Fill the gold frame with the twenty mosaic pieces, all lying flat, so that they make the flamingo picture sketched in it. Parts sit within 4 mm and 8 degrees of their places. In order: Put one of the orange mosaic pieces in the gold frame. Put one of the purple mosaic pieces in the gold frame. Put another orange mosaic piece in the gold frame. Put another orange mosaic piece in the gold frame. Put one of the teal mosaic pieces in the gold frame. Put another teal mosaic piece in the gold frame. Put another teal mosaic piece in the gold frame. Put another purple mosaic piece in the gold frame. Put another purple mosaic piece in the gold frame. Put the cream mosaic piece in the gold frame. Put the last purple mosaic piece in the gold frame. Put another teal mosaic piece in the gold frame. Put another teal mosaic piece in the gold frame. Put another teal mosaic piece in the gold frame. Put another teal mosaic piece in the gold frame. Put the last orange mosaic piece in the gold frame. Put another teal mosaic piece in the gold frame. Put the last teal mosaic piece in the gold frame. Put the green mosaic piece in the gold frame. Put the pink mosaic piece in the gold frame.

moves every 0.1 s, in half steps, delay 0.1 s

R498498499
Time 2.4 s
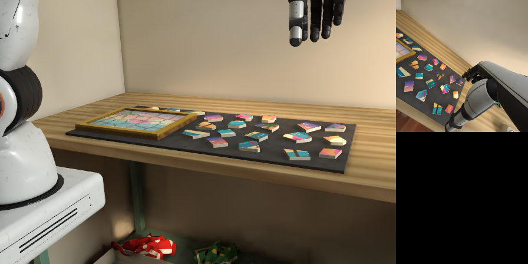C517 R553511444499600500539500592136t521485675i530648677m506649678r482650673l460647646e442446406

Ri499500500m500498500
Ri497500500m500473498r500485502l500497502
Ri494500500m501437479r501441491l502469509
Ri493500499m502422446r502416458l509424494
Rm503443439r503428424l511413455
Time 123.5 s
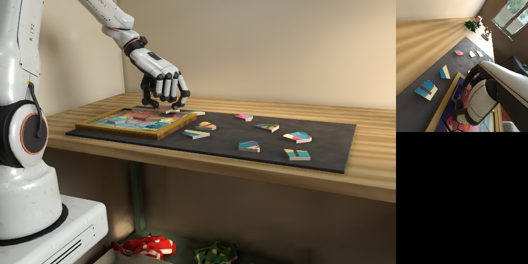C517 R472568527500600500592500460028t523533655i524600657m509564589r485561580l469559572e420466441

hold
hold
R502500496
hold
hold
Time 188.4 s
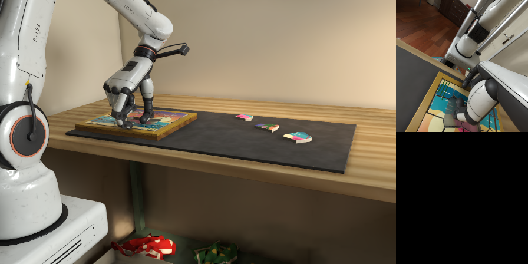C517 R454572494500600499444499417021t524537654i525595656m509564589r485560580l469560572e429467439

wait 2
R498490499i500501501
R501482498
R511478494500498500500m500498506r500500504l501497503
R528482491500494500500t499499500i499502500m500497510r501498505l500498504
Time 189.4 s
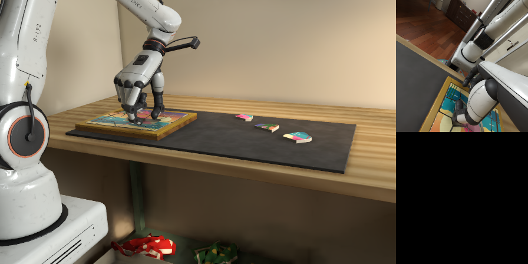C517 R465568492499600500453500412030t523531658i523603660m509561601r487557587l468556579e431467439

R625500472499468497500r499500503l501500502
R627500472499468497500m500500502r500500503l500500502
R627498472499468497500r500500502l500500502
R629498473500468496500
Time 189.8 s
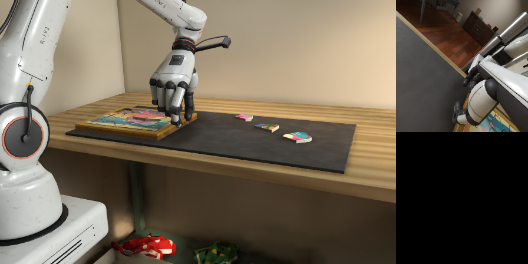C517 R491568486499600500474500403032t523529659i523604661m509562605r486557592l469556582e438470441

R627498472500468496500l501500502
R627496472500468496500l501499501
R626498474500468496500l501499501
R627498472500468496500
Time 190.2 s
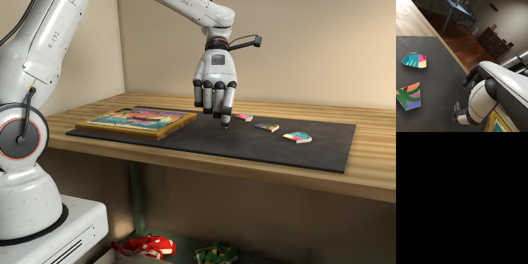C517 R519568480498600500498500400032t522529659i523604661m509562606r486557594l470556584e447474442

R624500473500468496500
R623500473502468496500
R609500477502472496500
R592498481502476495500
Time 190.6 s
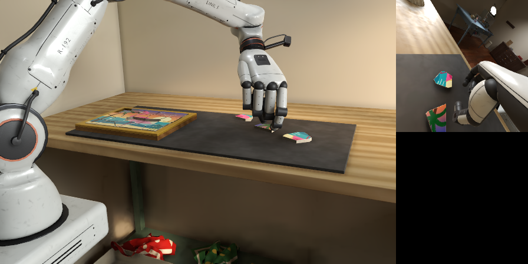C517 R546568475498600499521500402032t522529659i523604661m509562606r486557594l470555584e457480442

R561502486501484494500
R537506491500490496500
R516504499
R503500499502498496500
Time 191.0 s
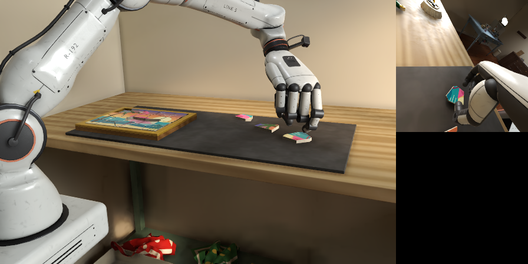C517 R561569471499600499534500406032t522529659i523604661m509562606r486557594l470555584e463484442

R498498499
hold
R498500499
R498506499
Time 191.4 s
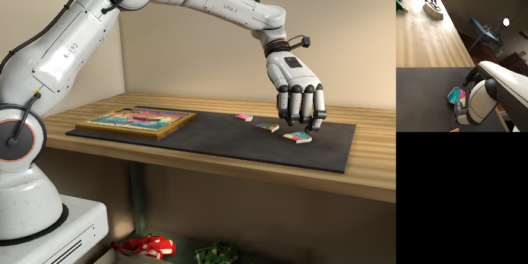C517 R561570471500600500535500406032t522529659i523604661m509562606r486557594l470555584e463484441

R498512499
R496520498
R496520498
R498516499
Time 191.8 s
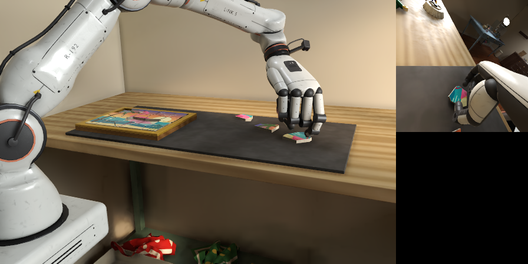C517 R561573471500600500535500406032t522529659i523604661m509562606r486557594l470555584e463484442

R498510499
R498504499
hold
Rt500502500i500498500
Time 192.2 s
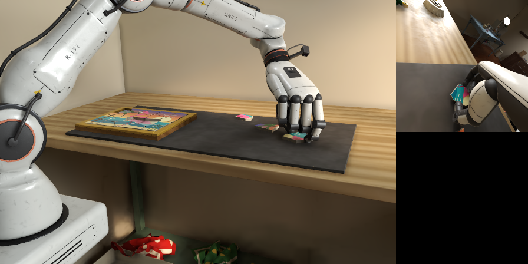C517 R561575472500600500535500406032t522529659i522604661m509562606r486557594l470555584e464485442

Rt500505499i500495499m500500497r500500498l500500499
Rm500499495r500500496l500501497
Rr500500496l501500496
Rm500500496r500500496l501501496
Rm500501497r500501497
Rm500501497r500501497
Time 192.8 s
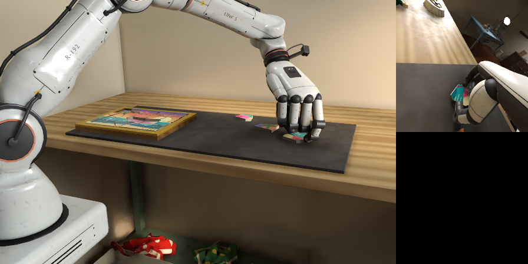C517 R561575472500600500535500406030t522531659i522602661m509561601r486557590l470556580e464485442

Rr500501498l500500499
hold
R497500497
hold
hold
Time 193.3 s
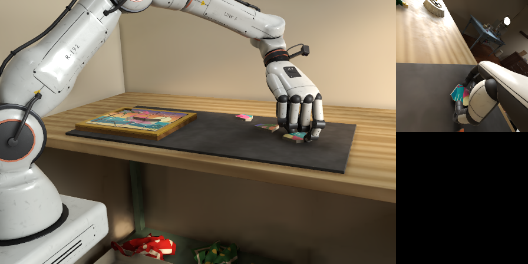C517 R561575471500600500535500406030t522531659i522602661m509562598r486558587l470557578e464485442

hold
R498498499
R498496499
hold
R496496498t500503499i500497499
R496496498
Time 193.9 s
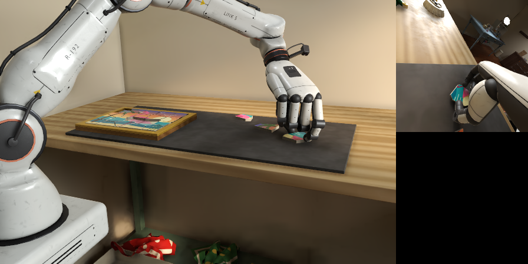C517 R561575471500600500535500406029t522532659i523601660m509562598r486558587l470557578e464485442

R498494499
Rt501502499i500499499
R499492497i500498499m500500499
R499484497t501503499m500500498r500501499l500501499
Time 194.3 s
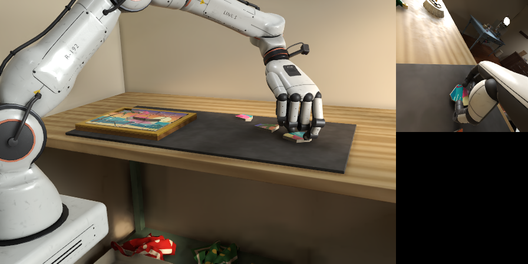C517 R561574471500600500535500406028t523532658i523601660m509562598r486558587l470557578e463484442

R496474498t500504498i500496498r499501498l500501498
R491470500500494500500t500505498i501496498m500500497r499501497
R485470504500486500500i501495498r500501497l501501498
R472480509500472500500t500506498i501494497m500501497r500501497l501501498
